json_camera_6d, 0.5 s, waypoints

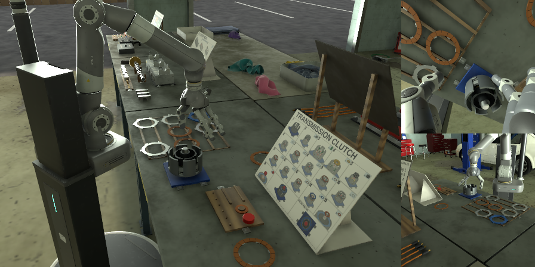R -27 -19 1408, 0 90 43, 73 29 -61, 111, tips 0 -69 175, 30 125 157, 0 66 178, -30 124 157. Base. Camera 1601, 0 -89 -45
{"arm": {"position": [-0.027, -0.019, 1.408], "rotation": [0.681, -0.311, 0.663, 0.732, 0.292, -0.615], "gripper": 0.111, "thumb": [0.000, -0.069, 0.175], "index": [0.030, 0.125, 0.157], "middle": [0.000, 0.066, 0.178], "ring": [-0.030, 0.124, 0.157]}, "base": [0.000, 0.000, 0.000]}

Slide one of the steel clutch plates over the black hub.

{"arm": {"position": [0.018, -0.055, 1.597], "rotation": [0.681, -0.322, 0.658, 0.732, 0.292, -0.615], "gripper": 0.111, "thumb": [0.000, -0.068, 0.176], "index": [0.030, 0.125, 0.157], "middle": [0.000, 0.066, 0.178], "ring": [-0.030, 0.125, 0.157]}, "base": [0.000, 0.000, 0.000]}
